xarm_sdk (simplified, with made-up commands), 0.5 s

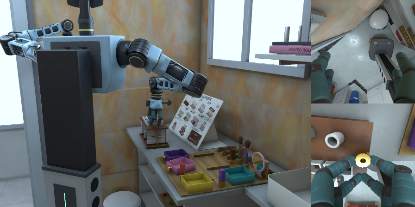R 378 -174 147, -6 7 -100, -78 -63 0, 19, tips 18 -18 130, 19 18 130, -19 2 129, -19 -7 129. L 353 336 451, 0 0 -100, 0 -100 0, 112, tips 19 66 131, 19 -66 131, -19 -66 131, -19 66 131. Base. Camera -952 -696 568, 91 35 -21, 36 -93 -1
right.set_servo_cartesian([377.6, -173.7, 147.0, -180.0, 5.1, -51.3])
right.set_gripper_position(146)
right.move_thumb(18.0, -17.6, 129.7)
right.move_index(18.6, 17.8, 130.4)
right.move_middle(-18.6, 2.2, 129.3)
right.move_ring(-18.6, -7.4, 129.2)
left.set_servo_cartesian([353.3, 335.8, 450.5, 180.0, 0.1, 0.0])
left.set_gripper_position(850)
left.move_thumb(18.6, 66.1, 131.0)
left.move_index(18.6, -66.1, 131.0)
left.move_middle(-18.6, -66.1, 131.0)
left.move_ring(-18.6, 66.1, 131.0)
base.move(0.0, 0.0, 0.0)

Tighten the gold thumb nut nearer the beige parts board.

right.set_servo_cartesian([377.6, -173.1, 147.8, -179.9, 5.1, -51.9])
right.set_gripper_position(401)
right.move_thumb(18.8, -38.5, 130.0)
right.move_index(18.6, 36.6, 130.7)
right.move_middle(-18.6, 30.7, 131.0)
right.move_ring(-18.6, -30.4, 130.7)
left.set_servo_cartesian([353.0, 335.6, 450.7, 180.0, 0.0, 0.0])
